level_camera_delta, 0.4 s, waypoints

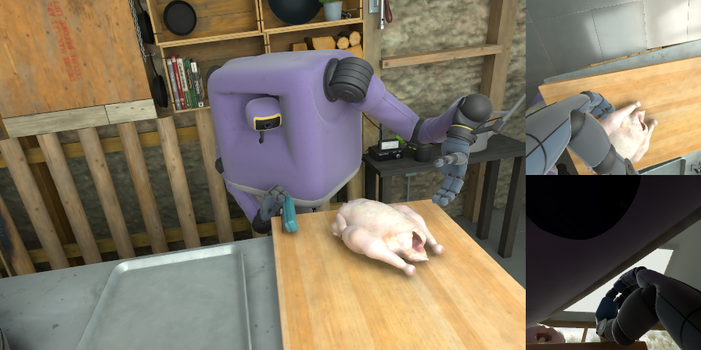R 12 483 916, 60 -24 -76, -34 -94 3, 29, tips 17 14 106, 26 59 107, 7 59 107. L 363 373 727, -81 22 -55, -17 -98 -13, 83, tips 17 11 104, 26 -92 106, 7 -92 106. Camera 1448, -5 39 92, 99 11 0

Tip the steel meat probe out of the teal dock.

R500500500500500500485t504529492i500481493m500489497 L500500500t500500500i500500499m500500499
